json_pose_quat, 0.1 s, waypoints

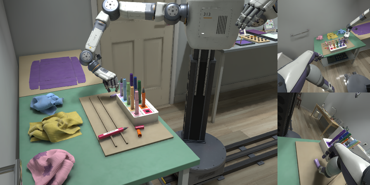R 289 -537 854, 3 18 -98, 26 95 18, 16, tips 15 25 124, 16 68 125, 6 44 74, -10 41 66, -22 39 60. L 401 79 1253, -31 -16 -94, -60 80 6, 96, tips 15 12 123, 21 -106 124, 4 -106 125, -13 -107 122, -28 -104 102. Base. Camera 1503 -284 1456, -89 -8 -45, -9 100 0
{"right": {"position": [0.289, -0.537, 0.854], "rotation": [0.003, 0.131, 0.987, 0.092], "gripper": 0.016, "thumb": [0.015, 0.025, 0.124], "index": [0.016, 0.068, 0.125], "middle": [0.006, 0.044, 0.074], "ring": [-0.010, 0.041, 0.066], "little": [-0.022, 0.039, 0.060]}, "left": {"position": [0.401, 0.079, 1.253], "rotation": [0.174, 0.318, -0.932, 0.028], "gripper": 0.096, "thumb": [0.015, 0.012, 0.123], "index": [0.021, -0.106, 0.124], "middle": [0.004, -0.106, 0.125], "ring": [-0.013, -0.107, 0.122], "little": [-0.028, -0.104, 0.102]}, "base": [0.000, 0.000, 0.000]}

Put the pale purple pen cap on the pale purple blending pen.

{"right": {"position": [0.289, -0.537, 0.853], "rotation": [-0.038, 0.205, 0.974, 0.089], "thumb": [0.015, 0.026, 0.124], "index": [0.015, 0.068, 0.125], "middle": [0.006, 0.044, 0.073], "ring": [-0.010, 0.040, 0.066], "little": [-0.021, 0.039, 0.060]}, "left": {"position": [0.401, 0.079, 1.254], "rotation": [0.172, 0.318, -0.932, 0.028]}}
